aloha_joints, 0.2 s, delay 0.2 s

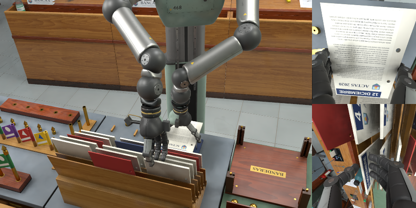R joints 102 12 -124 49 -58 16 -22, 788 -193 334, 33 -2 -94, -86 40 -31, 22, tips 0 -20 145, 23 19 147, 0 19 147, -23 19 146. L joints 76 -5 -110 71 -67 -5 55, 466 -85 111, -3 -3 -100, 37 93 -4, 126, tips 0 83 140, 23 -80 143, 0 -80 143, -23 -80 143. Torso joints 889. Base. Camera 1560 -166 1165, -78 -1 -62, 4 100 -6
[1.327, -0.086, -1.912, 1.238, -1.169, -0.094, 0.958, 1.00, 0.000, 0.083, 0.140, 0.023, -0.080, 0.143, 0.000, -0.080, 0.143, -0.023, -0.080, 0.143, 1.781, 0.205, -2.171, 0.849, -1.007, 0.274, -0.391, 0.17, 0.000, -0.020, 0.145, 0.023, 0.019, 0.147, 0.000, 0.019, 0.147, -0.023, 0.019, 0.146, 0.889, 0.000, 0.000, 0.000]

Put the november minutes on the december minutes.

[1.312, -0.091, -1.921, 1.223, -1.157, -0.099, 0.948, 1.00, 0.000, 0.065, 0.147, 0.023, -0.069, 0.148, 0.000, -0.069, 0.147, -0.023, -0.070, 0.148, 1.763, 0.201, -2.173, 0.839, -0.994, 0.267, -0.391, 0.17, 0.000, -0.020, 0.145, 0.023, 0.018, 0.147, 0.000, 0.019, 0.147, -0.023, 0.019, 0.146, 0.889, 0.000, 0.000, 0.000]
